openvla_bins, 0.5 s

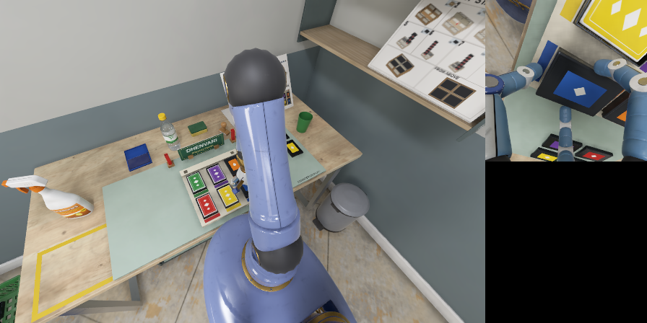R 28 109 817, 5 59 81, -48 -70 53, 74, tips 0 -41 146, 41 22 146, -42 23 146. Base. Camera 780, 0 -59 -81

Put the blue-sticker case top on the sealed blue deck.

130 130 130 128 128 128 107 128 128 128 128 128 128 128 128 128 128 128 128
